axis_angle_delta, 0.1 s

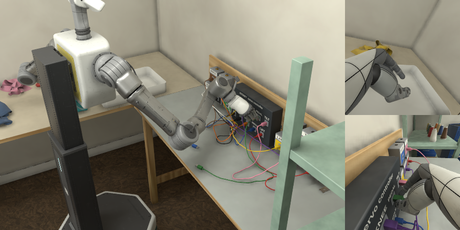R 668 -456 957, 60 -13 -79, -19 -98 2, 4, tips 16 35 134, 17 63 136, 7 49 68, -11 46 60. L 381 421 981, 83 -22 -51, -26 -97 0, 13, tips 15 -30 134, 16 -71 135, 7 -47 80, -11 -43 71. Base. Camera -466 -1555 1916, 45 73 -52, 84 -54 -4

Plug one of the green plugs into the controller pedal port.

right position: 0.0 0.0 0.0; gripper: 0.4; thumb: 0.0 0.0 -0.1; index: 0.0 -0.1 -0.1; middle: 0.0 -0.1 0.0; ring: 0.0 0.0 0.0
left position: 0.0 0.0 0.0; gripper: 1.3; thumb: 0.0 0.0 0.0; index: 0.0 0.1 0.0; middle: -0.1 0.0 0.0; ring: 0.0 0.0 -0.1
base: 0.0 0.0 0.0
